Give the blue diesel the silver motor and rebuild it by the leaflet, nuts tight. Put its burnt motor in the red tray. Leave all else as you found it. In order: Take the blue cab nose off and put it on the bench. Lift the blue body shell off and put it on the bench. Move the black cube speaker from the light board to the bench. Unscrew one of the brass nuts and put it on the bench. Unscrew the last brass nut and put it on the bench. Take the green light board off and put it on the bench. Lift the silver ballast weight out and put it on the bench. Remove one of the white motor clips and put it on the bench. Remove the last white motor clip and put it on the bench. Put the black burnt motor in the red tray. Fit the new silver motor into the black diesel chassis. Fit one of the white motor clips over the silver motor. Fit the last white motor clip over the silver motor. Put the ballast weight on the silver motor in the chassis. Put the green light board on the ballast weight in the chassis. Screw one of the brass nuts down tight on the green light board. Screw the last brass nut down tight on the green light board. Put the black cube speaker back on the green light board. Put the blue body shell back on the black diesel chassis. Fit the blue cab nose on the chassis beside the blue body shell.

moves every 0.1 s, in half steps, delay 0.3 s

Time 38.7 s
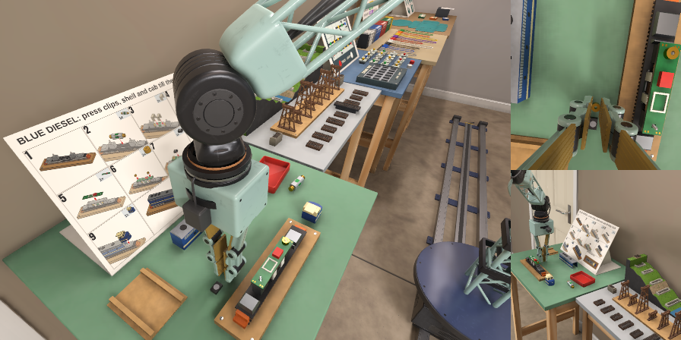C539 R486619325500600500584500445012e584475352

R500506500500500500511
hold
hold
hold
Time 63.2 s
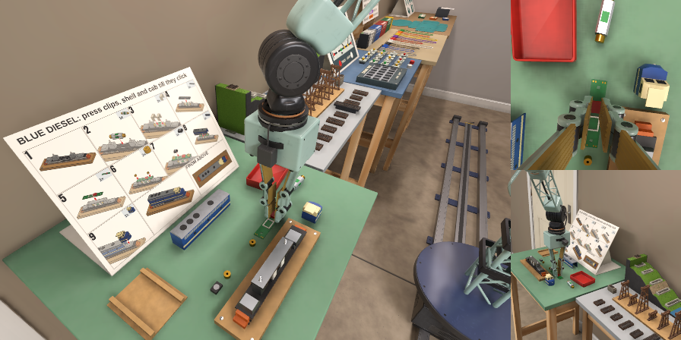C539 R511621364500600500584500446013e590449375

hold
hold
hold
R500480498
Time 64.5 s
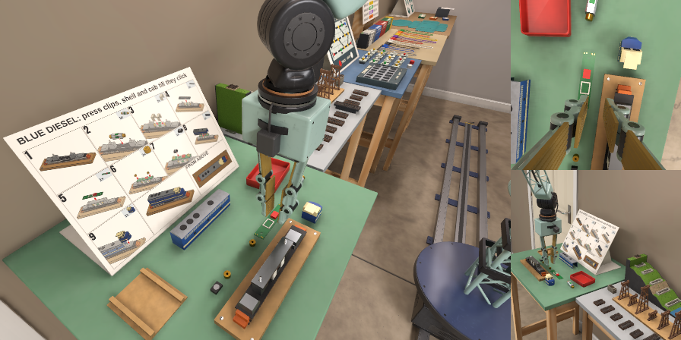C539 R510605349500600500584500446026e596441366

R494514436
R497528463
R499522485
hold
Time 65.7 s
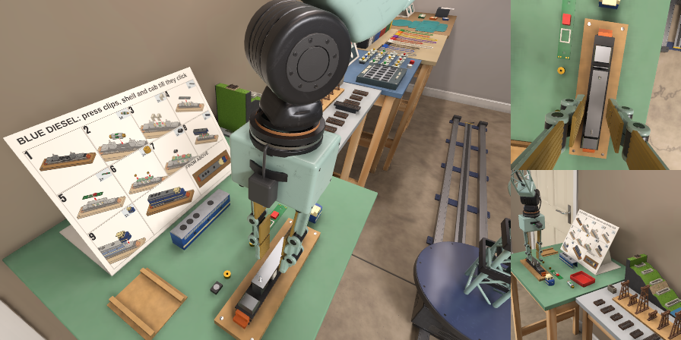C539 R507606324500600500584500446036e596448351

hold
R500502500500500500481
hold
hold
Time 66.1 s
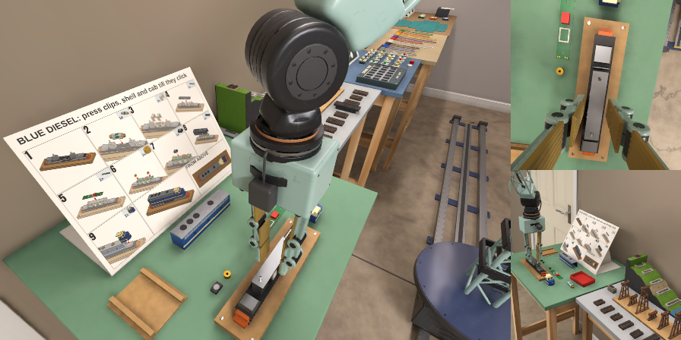C539 R508608325500600500584500446036e595449351

hold
hold
hold
R498474500500500500492
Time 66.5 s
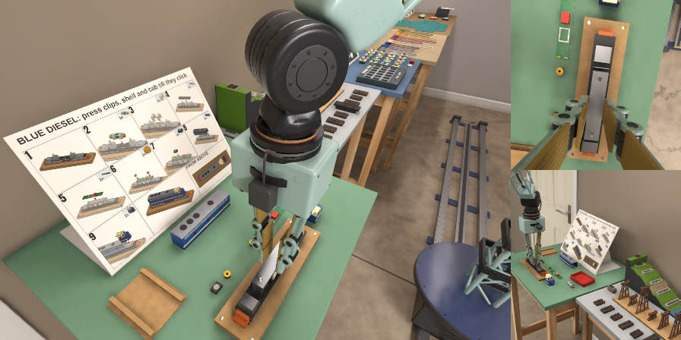C539 R508608325500600500584500446023e595449351

R493452505
R467456524
R432486544
R416520553
R416542555
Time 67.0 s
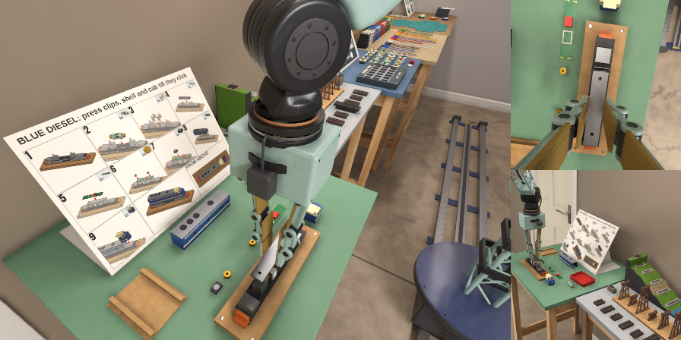C539 R506601325500600500584500446023e597446352

R421560552
R428566547
R446562534
R467552522
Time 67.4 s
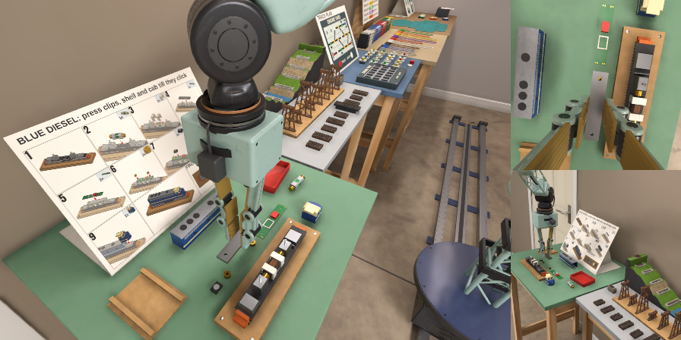C539 R490606336502600500584498446023e588459359

R486530509
hold
hold
hold
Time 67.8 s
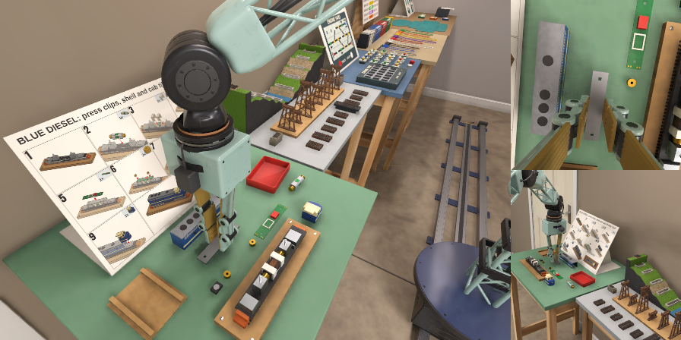C539 R480618342501600500584499446023e581477363

R500508500
R500516500
R500516500
R500510500
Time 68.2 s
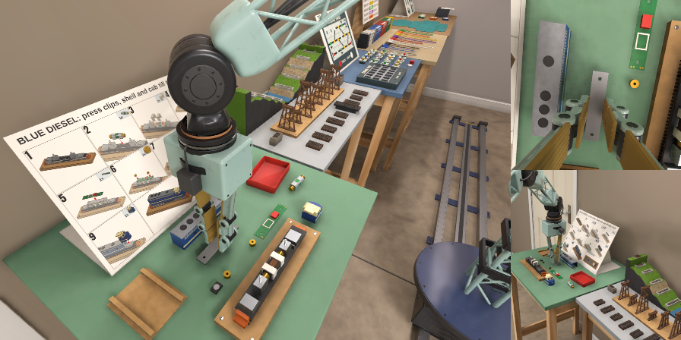C539 R480618343500600500584500446023e581476363

R500502500
R500502500500500500513
R500502500
hold
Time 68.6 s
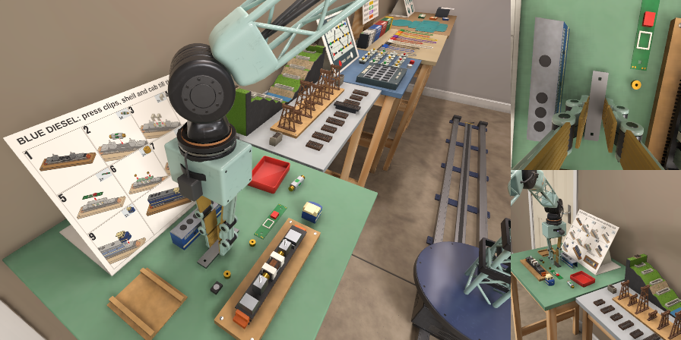C539 R480621343500600500584500446023e581478363

hold
hold
hold
R504482499
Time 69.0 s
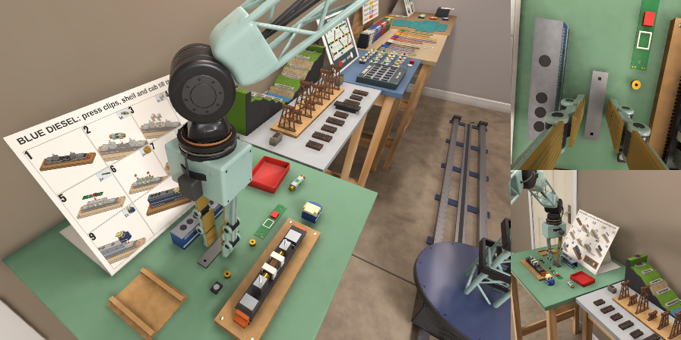C539 R480621342500600500584500446036e581478363

R513462494
R536442483
R557440470500500500500
R572442463
R579452460
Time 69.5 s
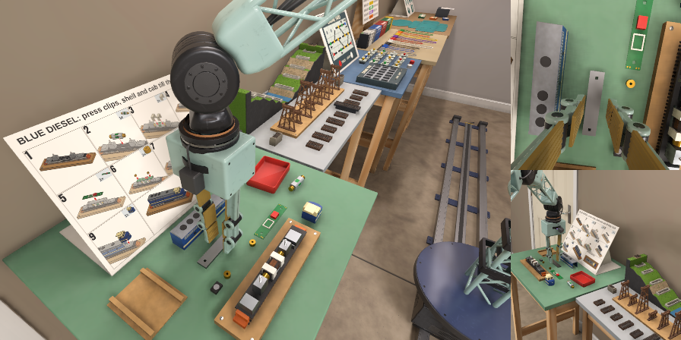C539 R482616342500600500584500446036e582474363

R583466459
R581480459
R563498469
R541514479
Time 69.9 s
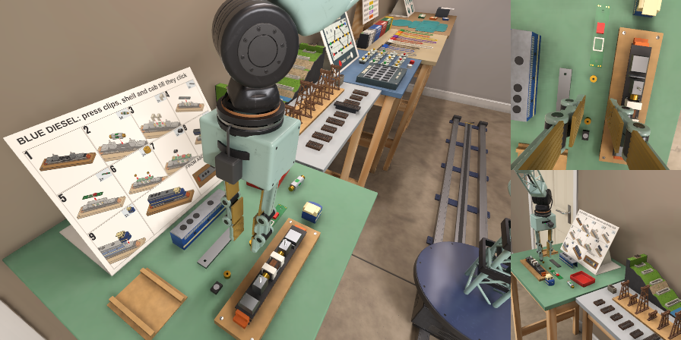C539 R497605334498600500584502445036e591454358

R518516489
hold
hold
R500500502
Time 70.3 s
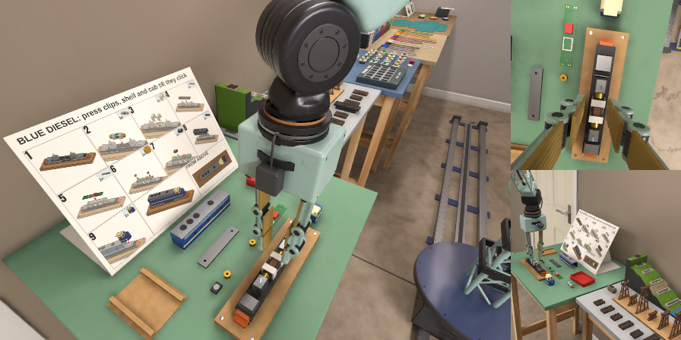C539 R509604328498600500584502446036e598444354

R500504500
R500520500
R500534500
R500530502
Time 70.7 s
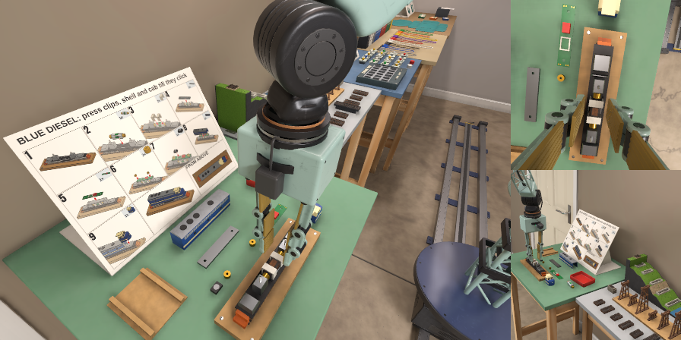C539 R509605328500600500584500446036e597445353

R500514502
R500502500
hold
hold
